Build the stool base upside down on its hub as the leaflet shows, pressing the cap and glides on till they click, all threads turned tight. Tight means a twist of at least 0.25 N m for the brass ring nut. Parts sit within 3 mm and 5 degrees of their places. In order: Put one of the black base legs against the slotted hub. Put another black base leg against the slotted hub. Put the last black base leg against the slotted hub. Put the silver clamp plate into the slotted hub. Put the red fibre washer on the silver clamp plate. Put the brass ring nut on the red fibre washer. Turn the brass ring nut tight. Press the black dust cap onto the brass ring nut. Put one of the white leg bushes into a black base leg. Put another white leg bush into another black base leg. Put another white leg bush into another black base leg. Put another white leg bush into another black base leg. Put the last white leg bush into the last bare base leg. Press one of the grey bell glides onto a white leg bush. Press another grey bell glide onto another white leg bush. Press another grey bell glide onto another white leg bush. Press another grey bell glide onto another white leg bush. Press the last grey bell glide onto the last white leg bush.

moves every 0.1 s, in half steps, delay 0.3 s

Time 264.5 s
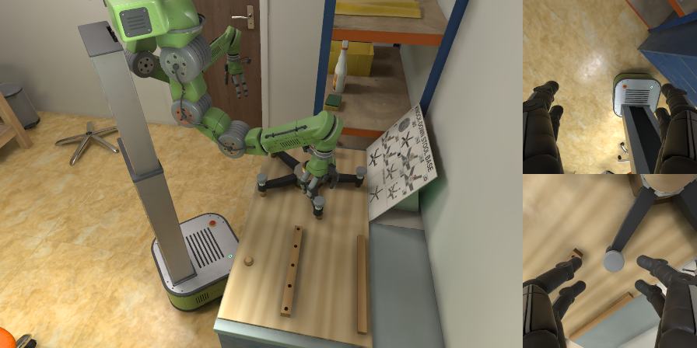C544 R544707447500600500581500558069t519457646i518543647m482543646r482457647e475672469 L464713624500600500548500412126t518574647i518426647m482426647r482574647e407668574

done
